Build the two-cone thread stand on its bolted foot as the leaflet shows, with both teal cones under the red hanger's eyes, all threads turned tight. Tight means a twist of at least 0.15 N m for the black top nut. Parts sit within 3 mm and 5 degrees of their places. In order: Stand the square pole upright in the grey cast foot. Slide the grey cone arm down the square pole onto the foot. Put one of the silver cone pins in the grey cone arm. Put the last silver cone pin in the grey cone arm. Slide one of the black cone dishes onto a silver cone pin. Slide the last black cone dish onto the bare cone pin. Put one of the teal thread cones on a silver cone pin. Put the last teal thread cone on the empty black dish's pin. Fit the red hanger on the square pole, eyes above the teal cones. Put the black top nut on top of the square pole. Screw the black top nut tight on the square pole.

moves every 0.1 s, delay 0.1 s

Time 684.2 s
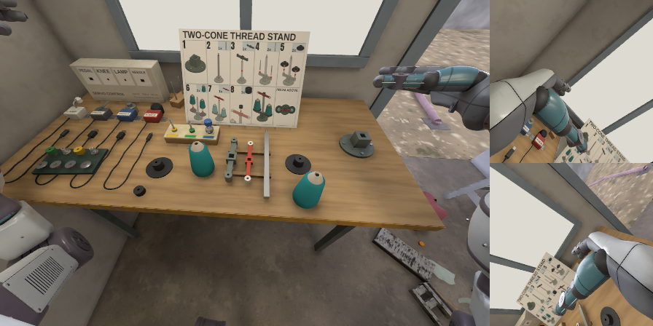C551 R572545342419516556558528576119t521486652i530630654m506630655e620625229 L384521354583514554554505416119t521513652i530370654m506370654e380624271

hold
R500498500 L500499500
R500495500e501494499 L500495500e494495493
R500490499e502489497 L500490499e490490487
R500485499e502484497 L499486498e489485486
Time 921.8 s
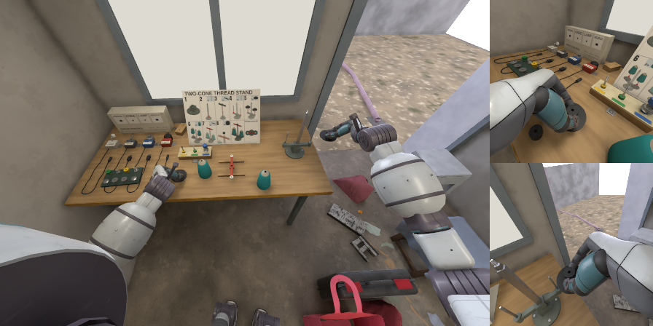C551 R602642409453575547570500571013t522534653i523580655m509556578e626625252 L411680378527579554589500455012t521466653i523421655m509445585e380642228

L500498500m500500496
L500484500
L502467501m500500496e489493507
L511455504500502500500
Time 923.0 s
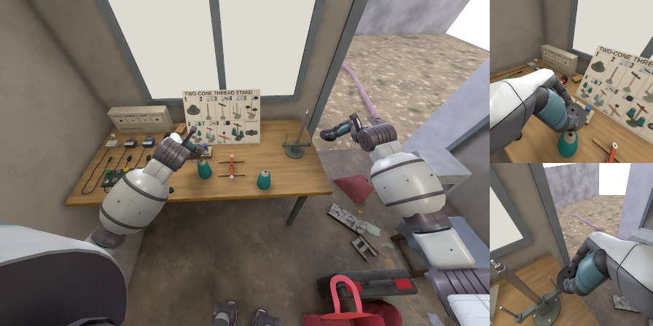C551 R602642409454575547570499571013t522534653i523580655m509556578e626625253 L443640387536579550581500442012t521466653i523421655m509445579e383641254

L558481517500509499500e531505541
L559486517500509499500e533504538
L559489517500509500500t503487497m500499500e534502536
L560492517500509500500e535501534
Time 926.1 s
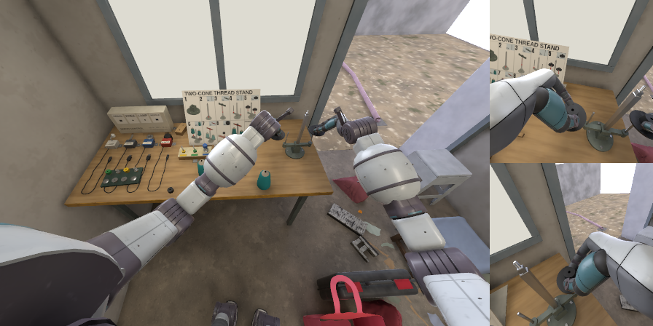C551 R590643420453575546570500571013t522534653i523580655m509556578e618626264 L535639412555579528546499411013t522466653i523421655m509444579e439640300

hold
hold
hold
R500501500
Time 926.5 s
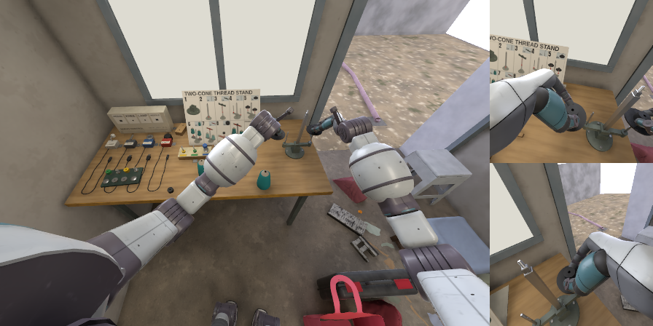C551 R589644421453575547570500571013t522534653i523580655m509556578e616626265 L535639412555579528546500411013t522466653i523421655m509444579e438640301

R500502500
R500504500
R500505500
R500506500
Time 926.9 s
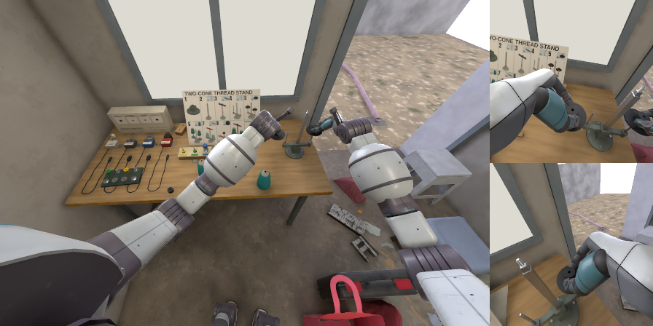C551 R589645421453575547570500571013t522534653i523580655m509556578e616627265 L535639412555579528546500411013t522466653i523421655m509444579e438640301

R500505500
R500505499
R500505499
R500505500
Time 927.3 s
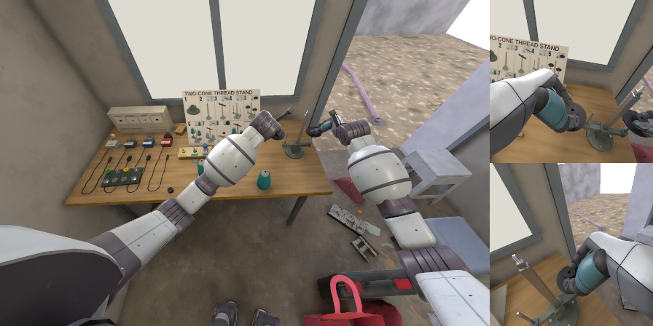C551 R589647421453575547570500571013t522534653i523580655m509556578e615627265 L535639412555579528546500411013t522466653i523421655m509444579e438640301

R500503500
hold
hold
R500500500
R500502500
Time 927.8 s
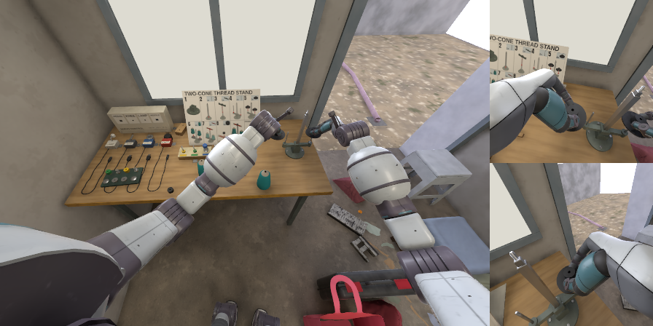C551 R589648421453575547570500571013t522534653i523580655m509556578e615628264 L535639412555579528546500411013t522466653i523421655m509444579e438640301

R501514500
R501528500
R501533499
R501528499e496505496 L500500500
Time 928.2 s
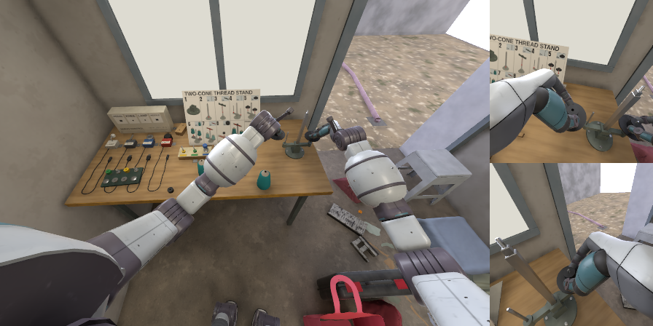C551 R589656421452575546570501571013t522534653i523580655m509556578e614629264 L535639412555579528546500411013t522466653i523421655m509444579e438640301

R502521499t501511498i501491498
R502516499
R501510500
R500503500
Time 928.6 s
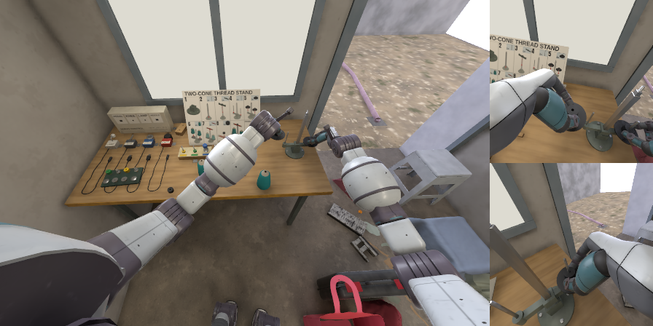C551 R590665421453575546570500571013t522535653i523580655m509556578e612631262 L535639412555579528546500411013t522466653i523421655m509444579e438640301

hold
hold
hold
hold
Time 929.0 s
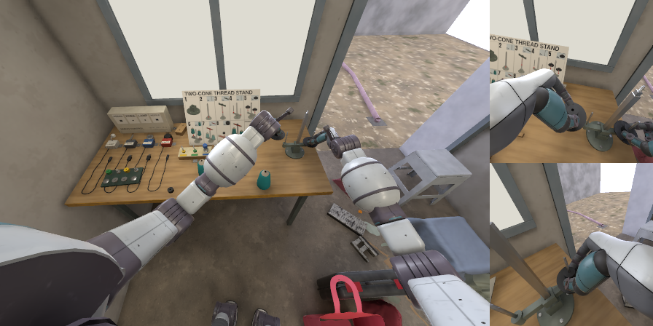C551 R590665421453575547570500571013t522535653i523581655m509556578e612631262 L535639412555579528546500411013t522466653i523421655m509444579e438640301

hold
Rt501508498i501492498
Rt500503499i500497499
Rt500499500i500501500
hold
Rt500499500i500501500
Rt500499500i500501500
Rt500497500i499503500
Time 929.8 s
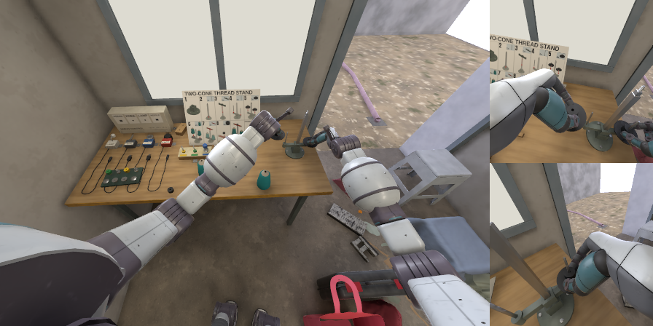C551 R590665421453575547570500571016t522533653i523582655m509556578e612631262 L535639412555579528546500411013t522466653i523421655m509444579e438640301

Rt500493500i499507500m500499504
Rt500493500i499507500m500499507
Rt500496500m500501509
Rm500500508
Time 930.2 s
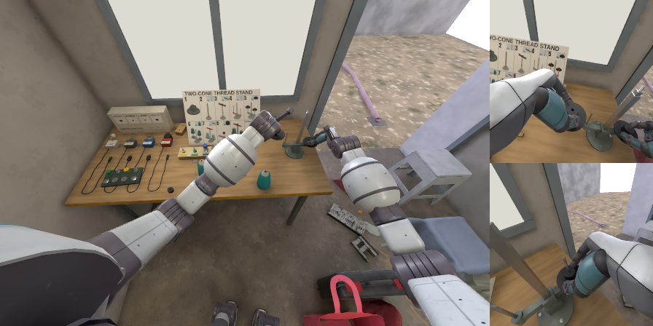C551 R590665421453575547570500571024t521527653i522589655m509554582e612631262 L535639412555579528546500411013t522466653i523421655m509444579e438640301

Rm500500507
R501499499m500500503
R506493494m500500502
R512486488m500500502
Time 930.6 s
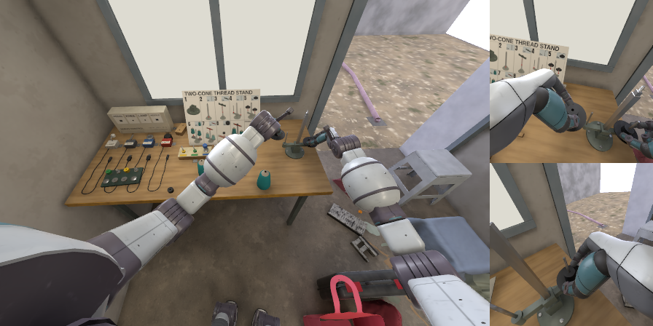C551 R590665421453575547570500571027t521526653i522591655m509555591e612631262 L535639412555579528546500411013t522466653i523421655m509444579e438640301

R518479483
R519477481
R519479482
R515483485
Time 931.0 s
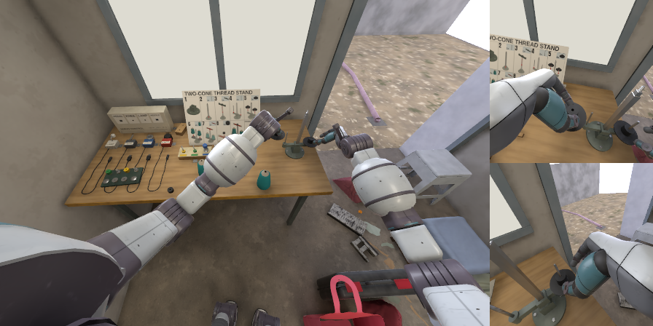C551 R596657415453575547571500571027t521526653i522591655m509555593e619629256 L535639412555579528546500411013t522466653i523421655m509444579e438640301

R508490491
R503496497
hold
hold
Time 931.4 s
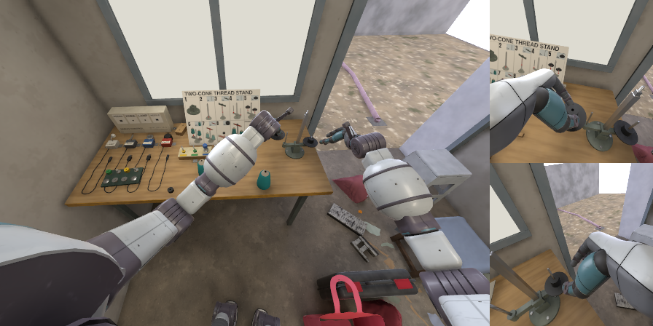C551 R600652410453575547570500571027t521526653i522591655m509555593e623627252 L535639412555579528546500411013t522466653i523421655m509444579e438640301

hold
Li501511498
hold
hold
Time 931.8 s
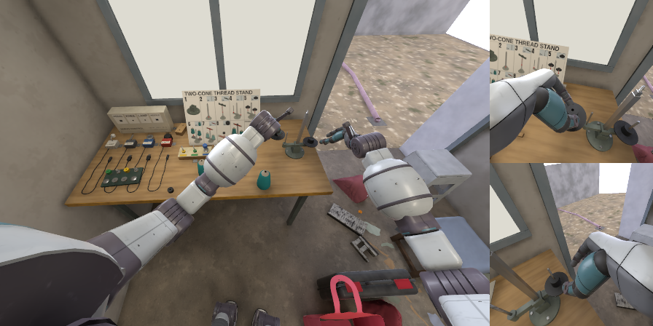C551 R600652411453575547570500571027t521526653i522591655m509555593e623627252 L535639412555579528546500411013t522465653i523420655m509444579e438640301

hold
L513501507e499489515
L526501514e506482525
L530501517e509477530
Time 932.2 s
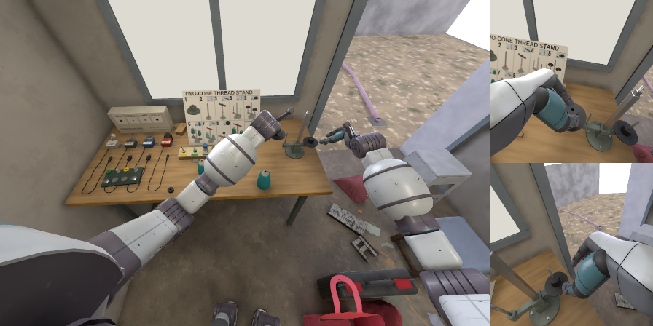C551 R601652411453575547570500571027t521526653i522591655m509555593e623627253 L537639413555579528546499411013t522465653i523420655m509444579e438639303

L528503514e511482523
L520503511e512489514
L514504507
L506503503
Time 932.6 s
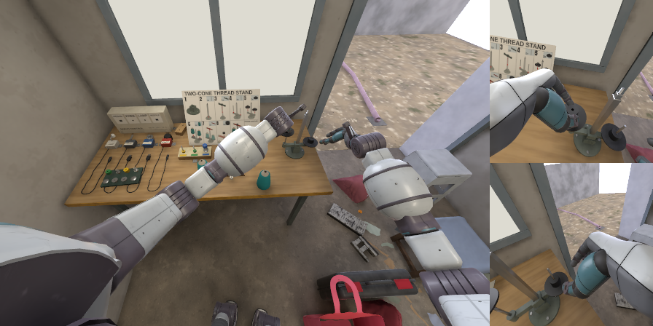C551 R600652410453575547570500571027t521526653i522591655m509555593e623627252 L548640419554579528546499411013t522465653i523420655m509444579e443631312

hold
L500500500
hold
hold
L500502500
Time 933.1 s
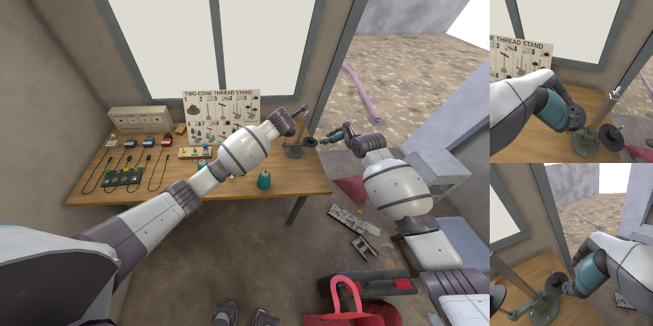C551 R600652410453575547570500571027t521526653i522591655m509555593e623627252 L550641421555579528546499411013t522465653i523420655m509444579e445631313

L500504500
L500505500t500488497i502513496
L500505500
L500506500
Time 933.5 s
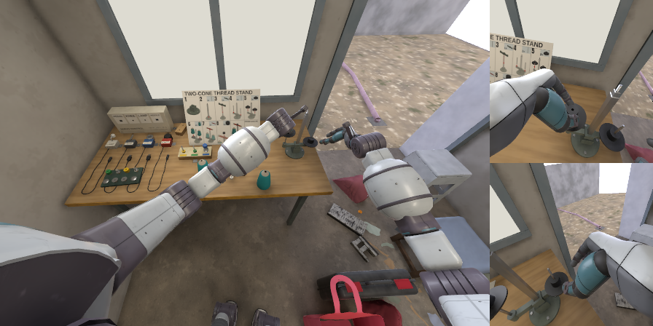C551 R600652410453575547570500571027t521526653i522591655m509555593e623627252 L550642421555579528546499411013t522465653i523420655m509444579e445631312

L500506500
L500505500
L500504500
L500503500
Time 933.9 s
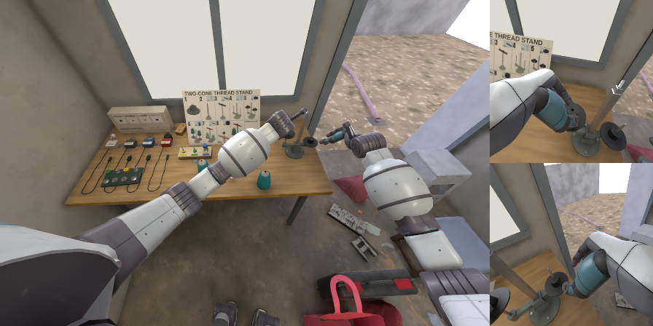C551 R600652410453575547570500571027t521526653i522591655m509555593e623627252 L550645421555579528546499411012t521465653i523420655m509444579e445632312

hold
hold
hold
L500514500
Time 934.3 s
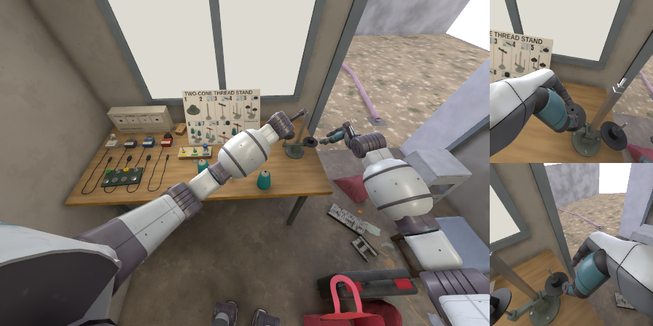C551 R600652411453575547570500571027t521526653i522591655m509555593e623627252 L550645421555579528546499411012t521465653i523420655m509444579e445632311

L500528500e498505494
L500535499
L500528500501500500500
L500522500
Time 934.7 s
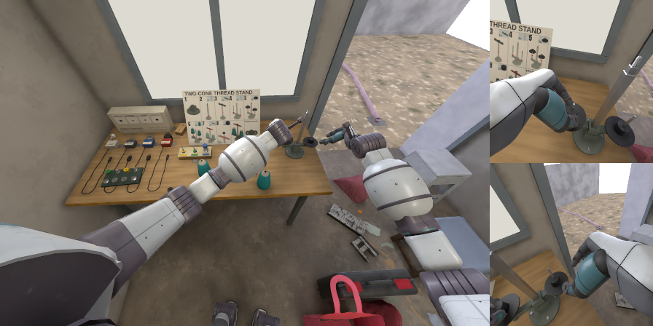C551 R600652410453575547570500571027t521526653i522591655m509555593e623627252 L550656421555579528546499411013t521465653i523420655m509444579e445634309

L500516500
L500508500
hold
hold
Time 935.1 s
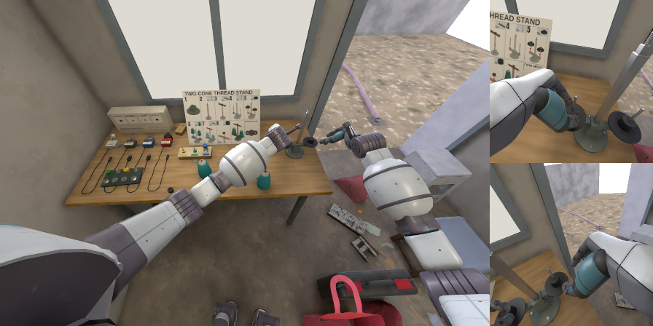C551 R600652411453575547570500571027t521526653i522591655m509555593e623627252 L550662421555579528546500411013t521465653i523420655m509444579e445636307

hold
hold
Lt501494499i501506499
Lt499500500i500501500
Lt500501500i500499500
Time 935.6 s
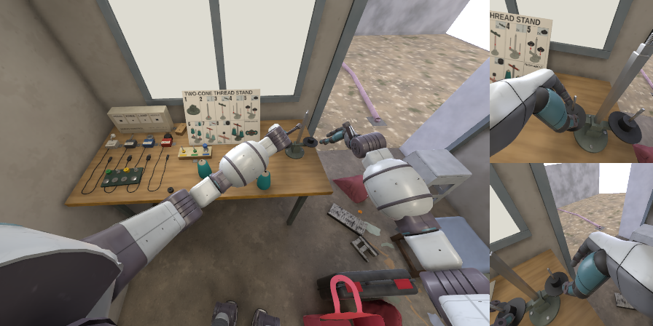C551 R600652411453575547570500571027t521526653i522591655m509555593e623627252 L550662421555579528546500411013t521465653i523420655m509444579e445636307

hold
Lt500501500i500499500
hold
Lt500505500i499495500m500500501
Lt500508500i499491499m500501506
Li499493499m500502509
Lt500503500m500502509
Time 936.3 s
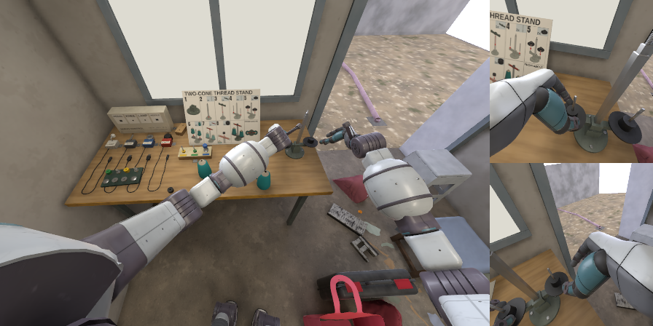C551 R600652410453575547570500571027t521526653i522591655m509555593e623627252 L550662421555579528546500411022t521471653i522413655m509445581e445636307

Lm500500507
Lm499499505
L496496498
L489489494
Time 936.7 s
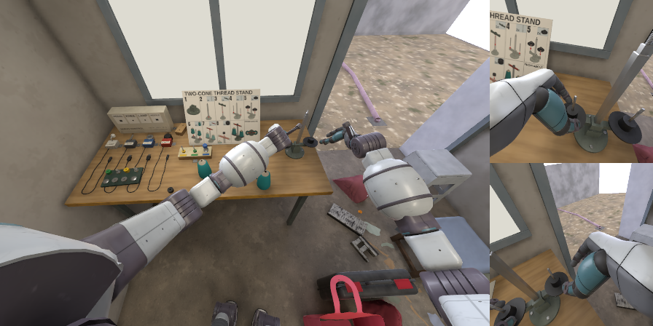C551 R600652411453575547570500571027t521526653i522591655m509555593e623627252 L550662421555579528546500411027t521474653i522410654m509446591e445636307

L482482491m500500501
L479477489e476499500
L478476489
L480478491
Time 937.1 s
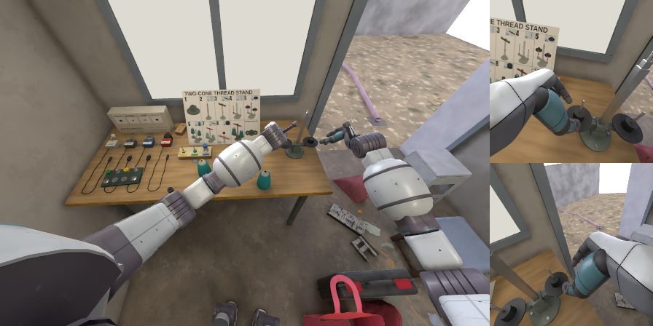C551 R600652411453575547570500571027t521526653i522591655m509555593e623627252 L544655417554579529546500411027t521474653i522409654m508446593e438636306

L486485493
L494493497
hold
hold
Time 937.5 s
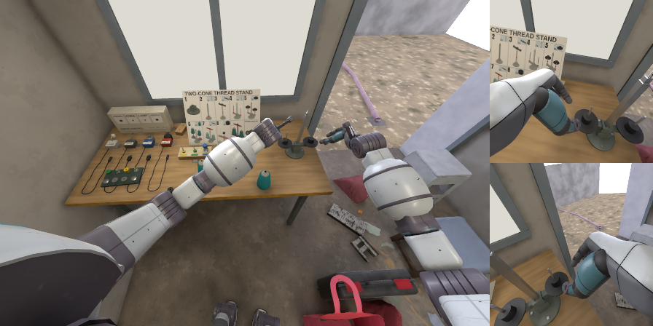C551 R601652411453575547570500571027t521526653i522591655m509555593e623627252 L537648414555579529546500411027t521474653i522409654m508446593e432636305

L500500500
R498500498t500499500i500501500 L498498499t501502500i500498500
R487501489t500495500i500504500e500503492 L487492495t500506500i499495500
R474502478499500500500t500492500i500508500e498508484 L475485490500499500500t500509500i499492500
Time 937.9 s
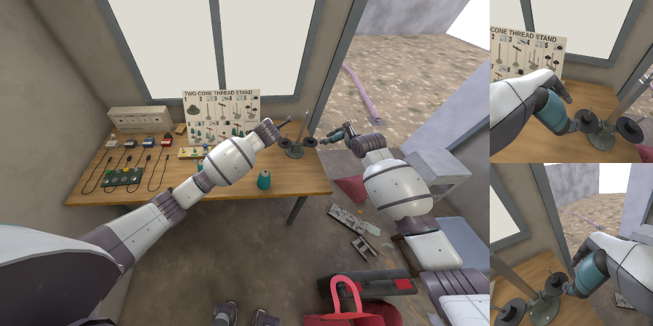C551 R600652410453575547570500571027t521526653i522591655m509555593e623627252 L537648414555579528546500411027t521475653i522409654m508446593e432636305

R461503468499500499500t500489500i499510500e494514478 L462480484500498500500t500510500i500491500
R454503463 L454479481500497500500
R451504460499500499500 L448481479499497500500e457498485
R450504460 L447484478499497500500i500499500e454496483
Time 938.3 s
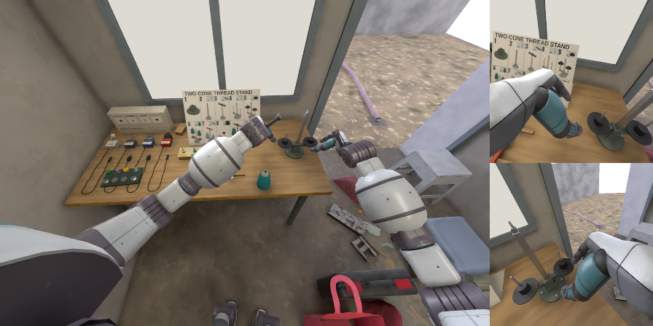C551 R586653398454576546570500571042t521515653i521601655m509555593e621633243 L523641408554579530548500413043t521485653i522399654m508446593e420637301

R450504460499499499500 L445488478500497500500e452496479
R450506459498499499500 L445494478500497500500e452496475
R449505459 L444497478499497500500e452493473
R449504460 L444500477499496501500e451490470
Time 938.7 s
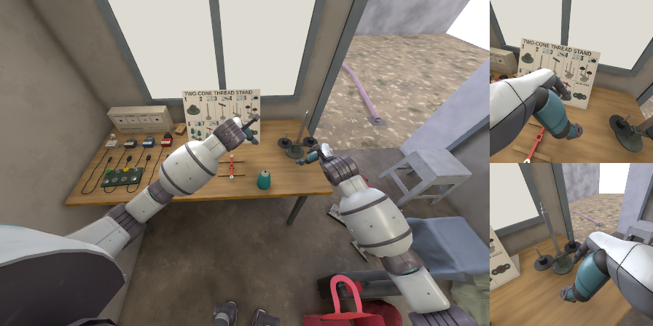C551 R566655381455577545570500571044t521514653i521602655m509555593e614640233 L500636398552579532552500415044t521487653i522398654m508446593e400635292

R452505461499500499500 L444506477499496501500e450489466
R456504464 L444508478500497500500e451487463
R462504469498499499500 L444512478500497500500e451484460
R467503475 L446515477500497500500e453480459
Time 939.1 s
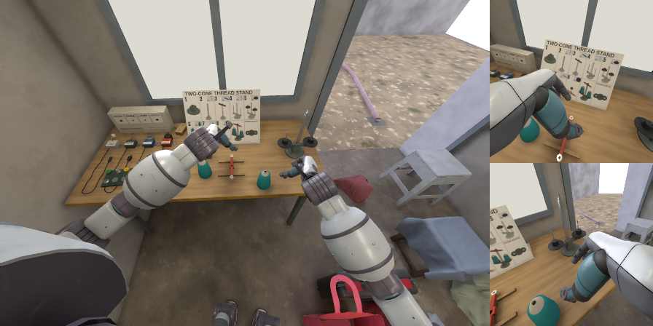C551 R546657365456578545571499571044t521514653i521602655m509555593e605647223 L477637389551579535557500418045t521487653i522398654m508446593e379631278

R475502481 L448519478500496500500e456477459
R481503485 L449523479e461476458
R490502491 L454524481500497500500e467477461
R496500497 L459524483500497500500
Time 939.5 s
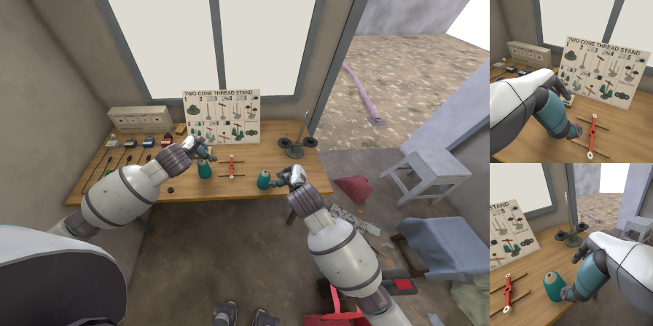C551 R535658355456578543570500571044t521514653i521602655m509555593e599651219 L455645379549579537560500420045t521487653i522398654m508446593e361622260

L465524486
L471521489499498501500
L478517491500498501500
L484513493
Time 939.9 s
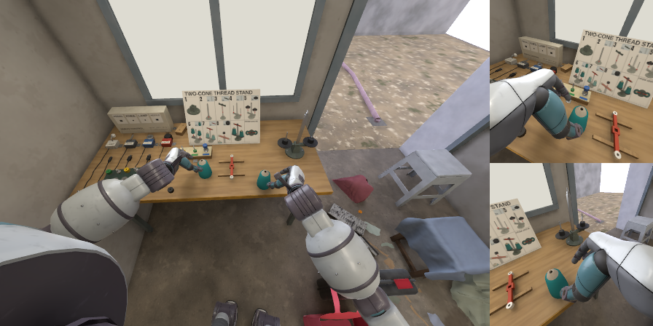C551 R534658355456578543570500572044t521514653i521602655m509555593e598651219 L440654373548579538562500422045t521487653i522398654m508446593e351614247

L491508496500499500500
hold
hold
hold
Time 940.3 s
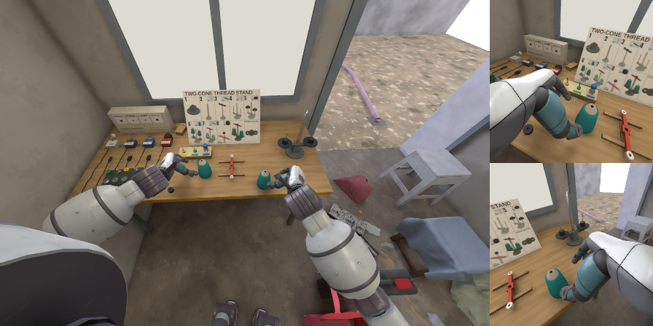C551 R534658355456578543570500572044t521514653i521602655m509555593e598651219 L435658371547579539564500423045t521487653i522398654m508446593e350613243

hold
R500500500
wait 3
L510506508e508509510
L519512516
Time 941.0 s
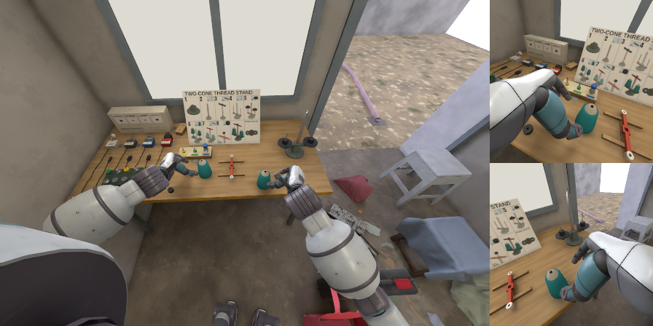C551 R534658355456579543570500572044t521514653i521602655m509555593e598651219 L435658371547579539564500423045t521487653i522398654m508446593e350613243

L521515519
L519514517
L516512512
L511509508
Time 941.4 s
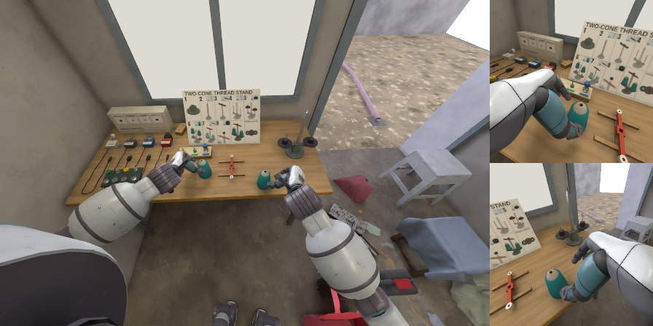C551 R534658355456579543570500572044t521514653i521602655m509555593e598651218 L443664378547579539564500423045t521487653i522398654m508446593e358622249

L506505504
hold
hold
hold
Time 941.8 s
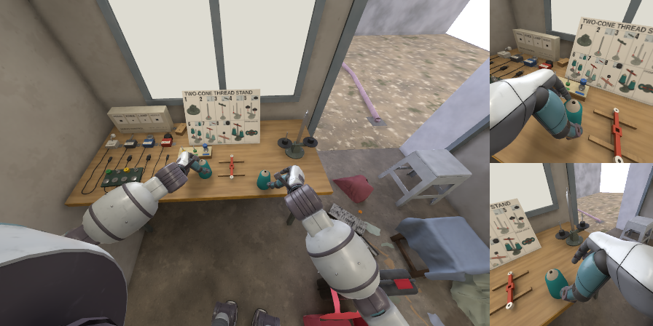C551 R534658355456579543570500572044t521514653i521602655m509555593e598651219 L446666381547579539564500423045t521487653i522398654m508446593e362625251

L500500500t500496500i500504500
Lt500494500i500505500
Li500505500
Lt500496500i500505500
Lt500496500i500505500
Li500505500
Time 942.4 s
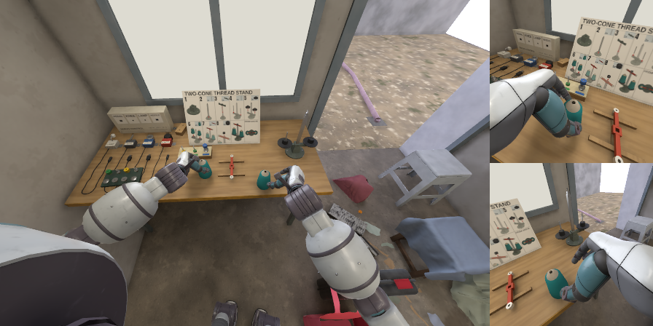C551 R534658355456579543570500572044t521514653i521602655m509555593e598651219 L446666381547579539564500423036t521481653i522404654m508446593e362625251

Lt500496500i500504500
Lt500496500i500504500
Lt500496500i500499500
Lt500498500i500503500
Lt501493499i501508499m500500497
Lt501488498i502514498m500501496
